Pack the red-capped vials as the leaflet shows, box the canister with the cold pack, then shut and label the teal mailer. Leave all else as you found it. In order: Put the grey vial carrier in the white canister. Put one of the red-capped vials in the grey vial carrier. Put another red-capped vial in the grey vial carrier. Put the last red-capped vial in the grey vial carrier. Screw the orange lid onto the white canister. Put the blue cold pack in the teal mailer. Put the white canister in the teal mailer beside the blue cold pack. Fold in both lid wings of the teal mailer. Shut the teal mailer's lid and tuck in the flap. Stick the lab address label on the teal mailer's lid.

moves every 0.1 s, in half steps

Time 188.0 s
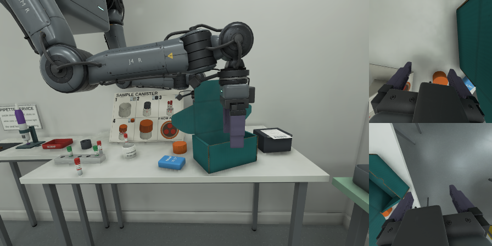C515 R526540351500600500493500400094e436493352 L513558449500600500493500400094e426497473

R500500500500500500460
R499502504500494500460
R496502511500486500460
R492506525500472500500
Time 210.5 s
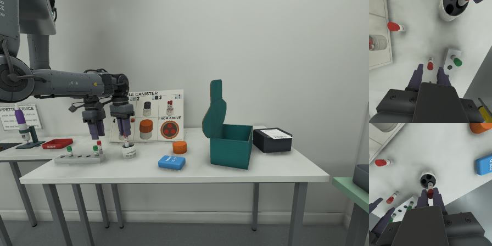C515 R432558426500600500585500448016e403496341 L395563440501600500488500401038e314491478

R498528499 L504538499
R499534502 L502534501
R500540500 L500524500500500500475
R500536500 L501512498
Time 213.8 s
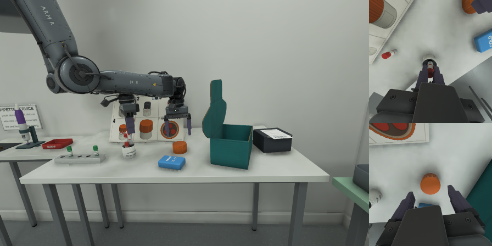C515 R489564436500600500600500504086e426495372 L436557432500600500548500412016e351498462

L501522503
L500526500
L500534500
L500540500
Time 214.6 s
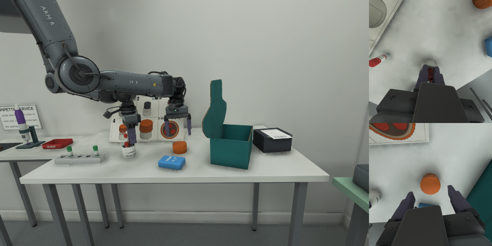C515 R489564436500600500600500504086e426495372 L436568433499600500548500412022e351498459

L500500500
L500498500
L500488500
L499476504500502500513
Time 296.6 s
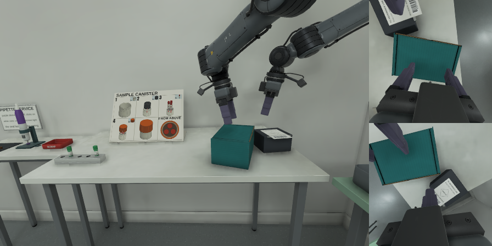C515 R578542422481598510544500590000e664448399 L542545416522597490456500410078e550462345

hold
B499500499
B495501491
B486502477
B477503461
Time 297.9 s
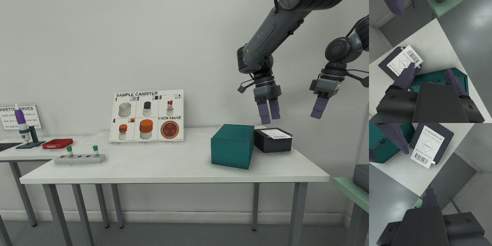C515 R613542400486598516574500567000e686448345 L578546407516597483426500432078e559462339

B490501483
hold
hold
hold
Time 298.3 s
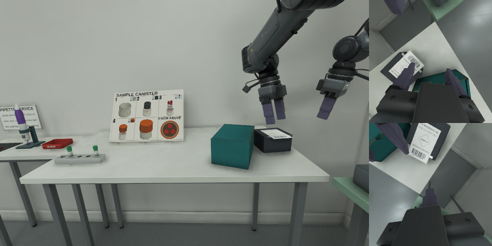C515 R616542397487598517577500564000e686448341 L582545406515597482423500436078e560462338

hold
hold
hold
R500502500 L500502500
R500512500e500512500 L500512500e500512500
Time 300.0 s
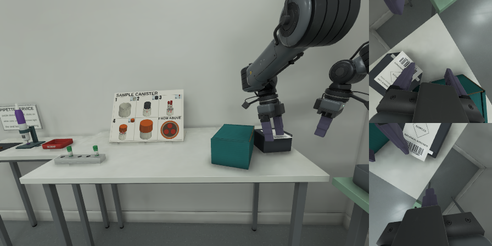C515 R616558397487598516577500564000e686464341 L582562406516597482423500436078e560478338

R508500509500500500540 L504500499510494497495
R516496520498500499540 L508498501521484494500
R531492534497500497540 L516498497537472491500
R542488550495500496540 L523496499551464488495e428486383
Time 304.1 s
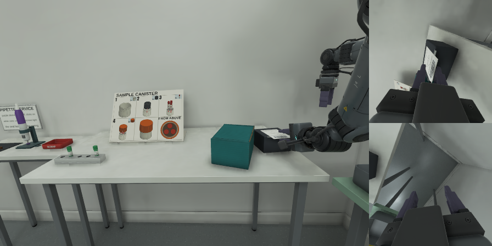C515 R665544455500600500577500564070e671476366 L593563414495528596502596472025e575475314

L500500500500500500495
hold
L500500500500500500495
hold
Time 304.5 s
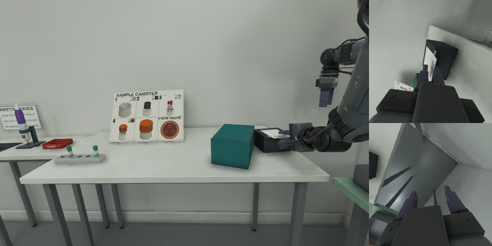C515 R665544455500600500577500564070e671476366 L593563414495528596502596472015e575475314

L500500500500500500495
hold
L500500500500500500497
hold
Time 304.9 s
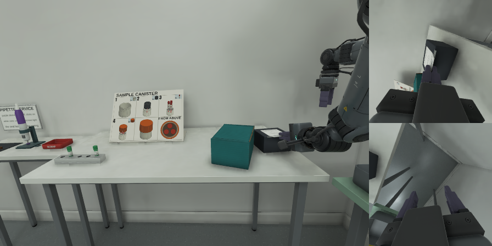C515 R665544455500600500577500564070e671476366 L593563414495528596502596472004e575475314

L500500500500500500497
hold
L500498500
L499486497
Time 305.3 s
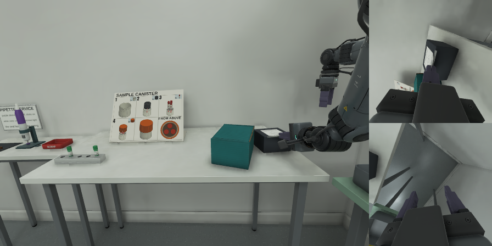C515 R665544455500600500577500564070e671476366 L593562414495528596502596472000e575475313

L500474494
L499460489
L501446485
L500430487
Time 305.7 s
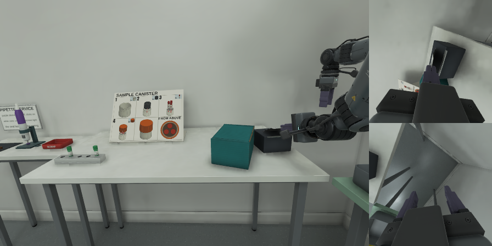C515 R665544455500600500577500564070e671476366 L593552412495528596502596472000e572473304

L498420487
L483412488500506500500
L461414491500512500500
L433436498502520501500
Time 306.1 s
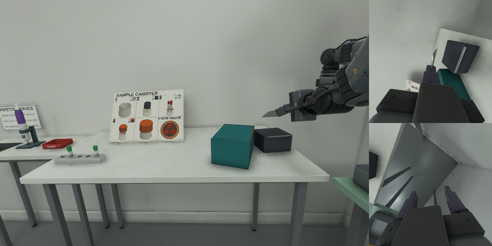C515 R665544455500600500577500564070e671476366 L589536410499529596500596471000e562468290

L414462505502526501500
L400482508502530501500e379480497
L398494508500530500500
L399502506500530500500
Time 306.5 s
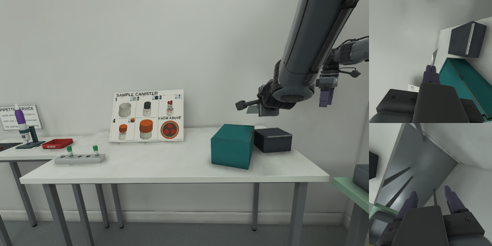C515 R665544455500600500577500564070e671476366 L566530411522529593493596472000e536463288

L401508505501528498500
L408516505501526498500
L421522503500524500500
L442520504502518501500
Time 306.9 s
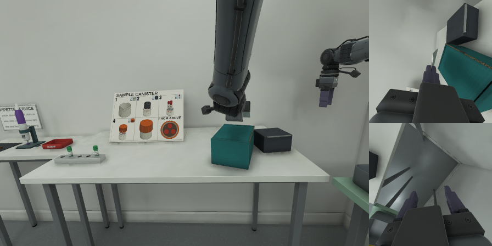C515 R664544455500600500577500564070e671476366 L547534412539528588488596474000e517458296

L466514501502510501500
L487508500500504500500
hold
hold
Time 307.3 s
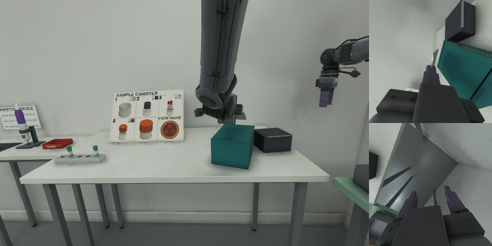C515 R665544455500600500577500564070e671476366 L544535412542528586488596475000e514458299

hold
L500510500
L500520500
L500530500
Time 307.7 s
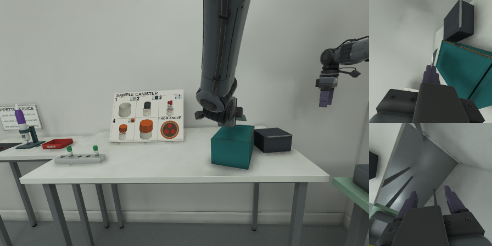C515 R665544455500600500577500564070e671476366 L544538412542528586488596475000e515459300

L500536500
L500530500
L499526497497498501500
L496524492490498503500
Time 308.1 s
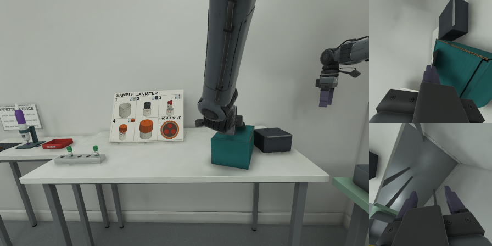C515 R665544455500600500577500564070e671476366 L544545411541529586487596473000e517462303

L494526487485500508500
L494528487482500509500
L494528492482500509500
L497526495485500508500
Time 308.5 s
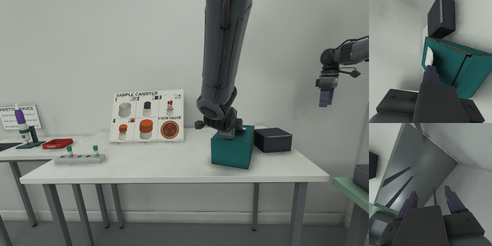C515 R665544455500600500577500564070e671476366 L542551409539542582482591462000e516461303

L499520496487500506512
L501512496492500504500
L501504498
hold
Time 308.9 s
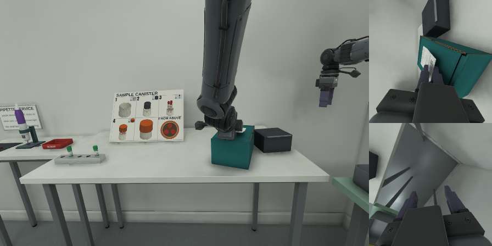C515 R665544455500600500577500564070e671476366 L542553409538547580480588458012e516461303

L499498497
L495492490
L490488480
L487486475
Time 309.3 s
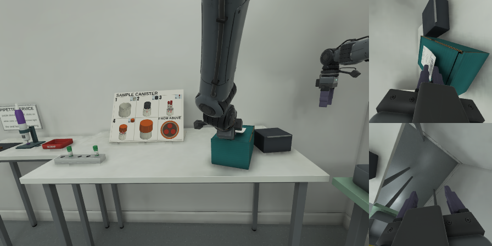C515 R665544455500600500577500564070e671476366 L541551405538547580480588457012e514459301

L489486477
L494492487
hold
hold
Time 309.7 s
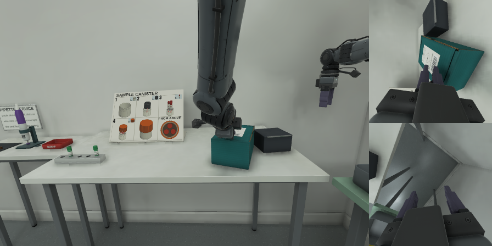C515 R665544455500600500577500564070e671476366 L540550403538547580480588458012e513457299

L500500500
L500500500498500499497
L503500505495500503497
L506500515490500505500
L511502523483500507500
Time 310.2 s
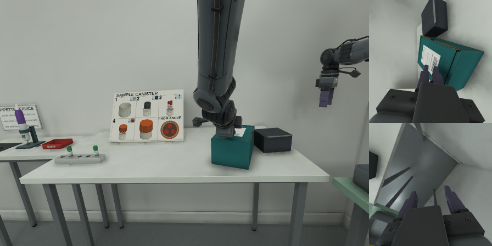C515 R665544455500600500577500564070e671476366 L541550404537551578478586454009e512457299

L513502530477500511497
L513500525480500510500
L507502517487500506497
L504512506492500504500
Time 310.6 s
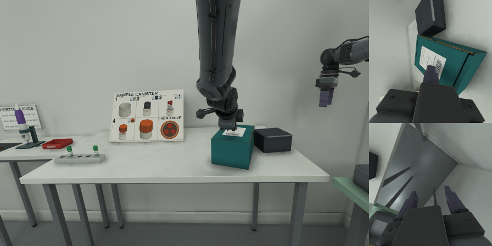C515 R665544455500600500577500564070e671476366 L543550410533563571473578443000e511458303

L503522505497500501500
L503528503
L502526501
L500516500
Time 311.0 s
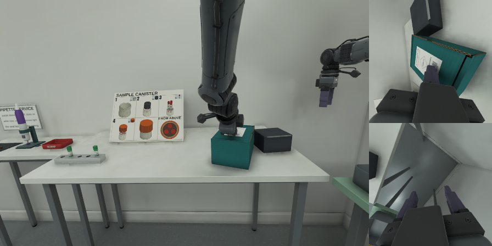C515 R665544455500600500577500564070e671476366 L543555410533564569473577442000e513461306

L498504499
R500500500 L499490502
L503478510
L516482535
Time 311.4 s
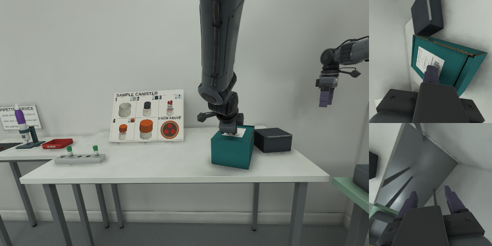C515 R664544455500600500577500564070e671476365 L544554411533564569473577442000e513460305

L528496556
L523514544
L508524515
L498518499
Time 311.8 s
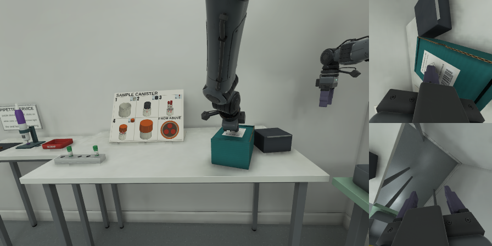C515 R665543455500600500577500564070e671476365 L548555420533564569473577442000e516464312

L498504499
L500490500
L503478505
L514482532
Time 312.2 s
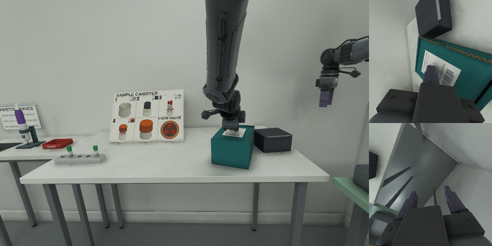C515 R665544455500600500577500564070e671476365 L548554420533564569473577442000e515464311

L526496555
L523512546
L508526515
L499520497
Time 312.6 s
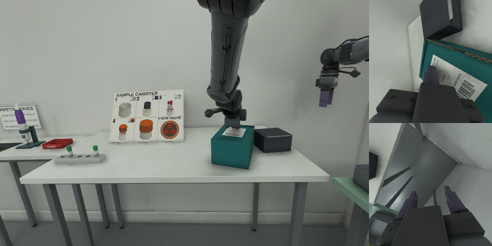C515 R665543455500600500577500564070e671476366 L552555428533564569473577442000e519467319

L499506497
L499494497
L497480495498500499540
L492460485500500500540
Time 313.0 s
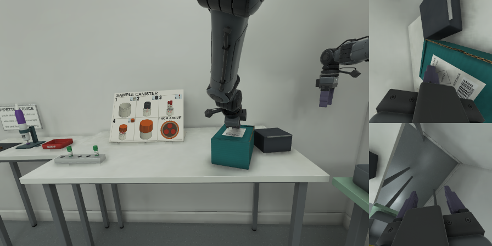C515 R665544455500600500577500564070e671476365 L552554428533564569473577442000e518467318

L486444472500500500540
L477440450500500500540
L469444435500500500540
L468450432500500500540
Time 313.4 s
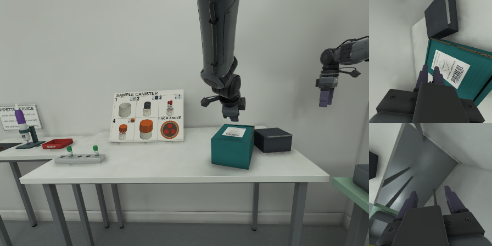C515 R665544455500600500577500564070e671476366 L547542418533565569473576442023e510458306

L471456442500500500537
L480470459
L489482477
L497492490
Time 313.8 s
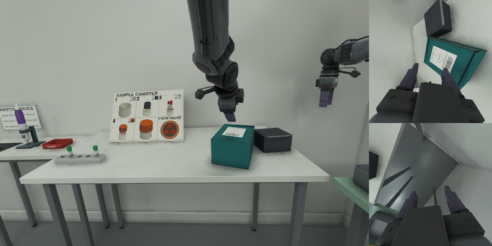C515 R664544455500600500577500564070e671476365 L542535408533565569473576441060e504449298

L499498497
hold
hold
L500500500
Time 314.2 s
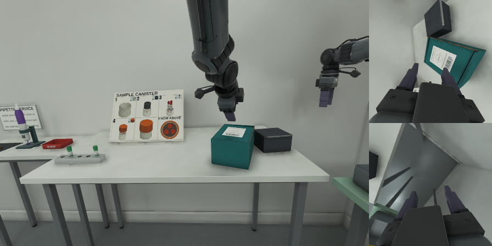C515 R665544455500600500577500564070e671476365 L542534408533565569473576442060e504449297

hold
hold
hold
hold
